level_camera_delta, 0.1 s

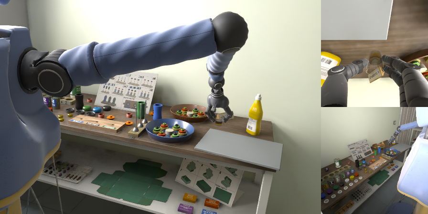R 344 513 1383, 24 87 44, -87 -1 50, 36, tips 0 -29 177, 15 29 178, -15 31 178. Base. Camera 577, 1 32 95, 100 -5 0

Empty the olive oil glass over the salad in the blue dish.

R494469499498512505485t500507498i500495499m500494499 B500500500
